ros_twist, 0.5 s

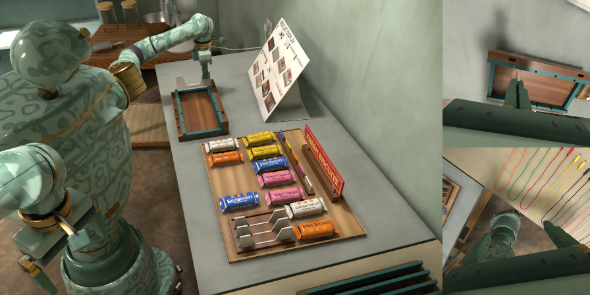R 370 -244 314, 0 0 -100, 0 -100 0, 110. L 102 674 137, 1 -1 -100, 63 -78 1, 3. Base. Camera 753 -400 838, -36 66 -66, 89 46 -3

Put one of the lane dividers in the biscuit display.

right_twist: {linear: {x: 0.000, y: 0.000, z: 0.000}, angular: {x: 0.00, y: 0.00, z: 0.00}}
right_gripper: {position: 0.110}
left_twist: {linear: {x: -0.009, y: 0.009, z: -0.015}, angular: {x: 0.00, y: 0.00, z: 0.00}}
left_gripper: {position: 0.000}
cmd_vel: {linear: {x: 0.000, y: 0.000}, angular: {z: 0.000}}
